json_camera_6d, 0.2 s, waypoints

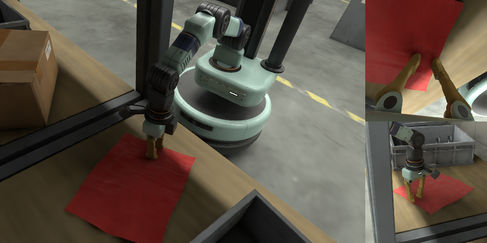R -74 73 643, -15 73 67, 33 -60 73, 27. Camera 510, 15 -73 -67
{"arm": {"position": [-0.074, 0.073, 0.643], "rotation": [-0.933, -0.327, 0.150, 0.327, -0.598, 0.731], "gripper": 0.027}}

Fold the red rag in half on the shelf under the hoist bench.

{"arm": {"position": [-0.075, 0.075, 0.645], "rotation": [-0.933, -0.326, 0.151, 0.328, -0.600, 0.730], "gripper": 0.017}}
